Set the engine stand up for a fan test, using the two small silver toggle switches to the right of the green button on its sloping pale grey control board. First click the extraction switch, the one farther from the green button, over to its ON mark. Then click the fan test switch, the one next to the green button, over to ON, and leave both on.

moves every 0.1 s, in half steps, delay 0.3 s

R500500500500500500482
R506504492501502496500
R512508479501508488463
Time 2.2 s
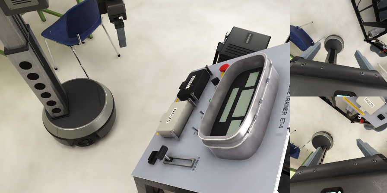C555 R469621394500600500527500404110e414535369 L469607526500600500527500404110e406520554

R523516460501514481500
R533524445501518474473
R539528437503520468500
R541528434504522466477
R540526435503522468500
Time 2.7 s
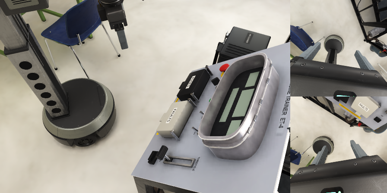C555 R473624388510599501520499402066e411539365 L469607526500600500527500404110e406520554

R541526438501522467477
R542528439501522467500
R542528439501522467477e467544477
R542528437503522468500
R542528437503522468500
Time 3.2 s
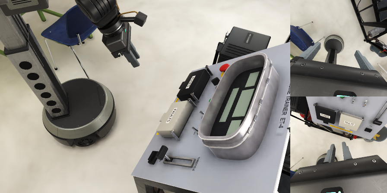C555 R484632370540592499499499400018e401558351 L469607526500600500527500404110e406520554

R542530439501522467500
R546532442502522465500
R546534444502522465500 L499500502
R545536446501522467500
R538534456501520471500
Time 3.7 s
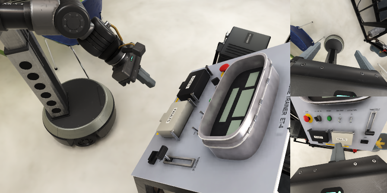C555 R496640354564576491480505402000e394568346 L469607526500600500527500404110e406520554

R529528472502516477500
R519516484501510484500
hold
hold
hold
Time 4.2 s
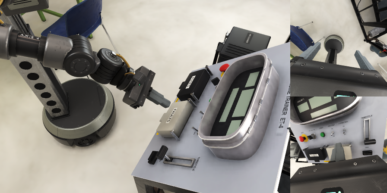C555 R507649342578559480465515407000e397577344 L469607526500600500527500404110e406520554

hold
hold
hold
R502500501
hold
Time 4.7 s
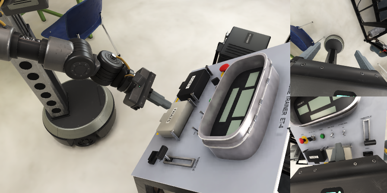C555 R507649342579557479465515408000e397578344 L469607526500600500527500404110e406520554

hold
R503502500
R513516492
R527534482500502500500
R540550474
R548560470
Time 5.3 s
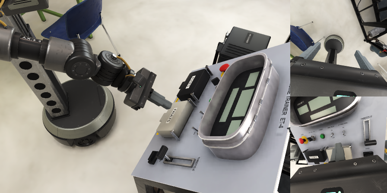C555 R508649342579557479465515408000e398578344 L469607526500600500527500404110e406520554

R543556469
R537546475
R527530482
R521514488
R517498490
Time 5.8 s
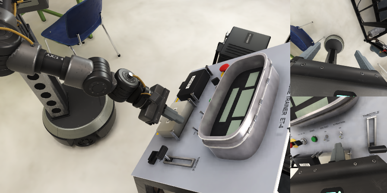C555 R518662335579558479464515408000e408591346 L469607526500600500527500404110e406520554

R516488491
R515482493
R515482493
R508488496
R504496498
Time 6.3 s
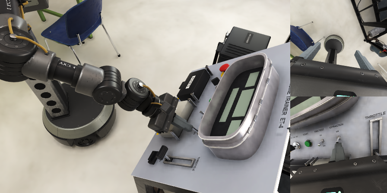C555 R524666331579558479464515408000e413597347 L469607526500600500527500404110e406520554

hold
hold
hold
hold
R496508512
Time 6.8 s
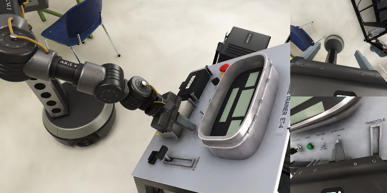C555 R526663330579558479464515408000e413597348 L469607526500600500527500404110e406520554

R493518527
R501522544
R513516555
R523508558
R530498551
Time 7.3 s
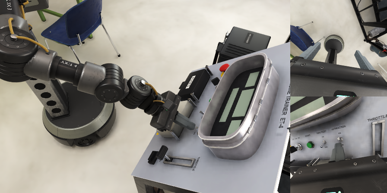C555 R525665333579558479464515408000e413597348 L469607526500600500527500404110e406520554

R528490527
R523484506
R516480494
R513482492
R509490494
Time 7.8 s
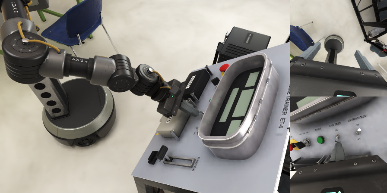C555 R531666346579557479464515408000e418602350 L469607526500600500527500404110e406520554

hold
R503496500500500500500
hold
hold
hold
